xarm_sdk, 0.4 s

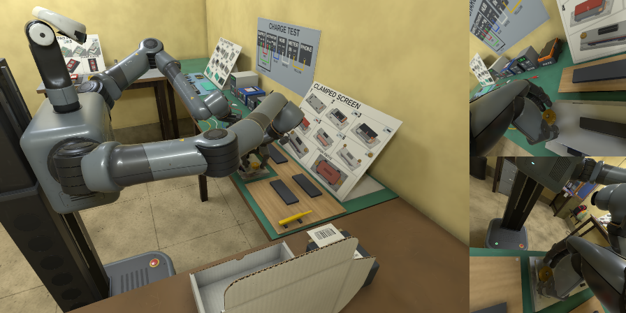R 575 -65 855, 0 0 -100, -80 60 0, 38, tips 17 19 123, 26 74 125, 6 74 125, -13 40 66. L 577 136 856, 0 -1 -100, -76 -65 0, 39, tips 17 -19 123, 26 -74 125, 6 -74 125, -13 -40 67. Base. Camera 228 -766 1398, 30 78 -55, 93 -36 0
right.set_servo_cartesian([575.4, -64.5, 855.3, -179.9, -0.1, -127.2])
right.set_gripper_position(338)
right.move_thumb(16.5, 19.5, 123.2)
right.move_index(26.0, 74.0, 124.6)
right.move_middle(5.6, 74.3, 124.7)
right.move_ring(-13.1, 40.0, 66.4)
left.set_servo_cartesian([576.5, 135.9, 855.6, 179.9, -0.4, -49.2])
left.set_gripper_position(342)
left.move_thumb(16.9, -18.9, 123.1)
left.move_index(26.0, -73.9, 124.5)
left.move_middle(5.6, -74.2, 124.8)
left.move_ring(-13.1, -40.3, 66.9)
base.move(0.0, 0.0, 0.0)

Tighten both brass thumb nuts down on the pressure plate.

right.set_servo_cartesian([577.3, -64.9, 855.4, -180.1, -1.1, -99.9])
right.set_gripper_position(337)
right.move_thumb(16.5, 19.6, 123.2)
right.move_index(26.1, 73.9, 124.7)
right.move_middle(5.6, 74.1, 125.2)
right.move_ring(-13.3, 40.1, 65.7)
left.set_servo_cartesian([575.7, 134.4, 855.5, 179.9, 0.1, -22.0])
left.move_thumb(17.0, -19.0, 123.1)
left.move_index(26.2, -73.8, 124.5)
left.move_ring(-13.1, -40.3, 67.0)
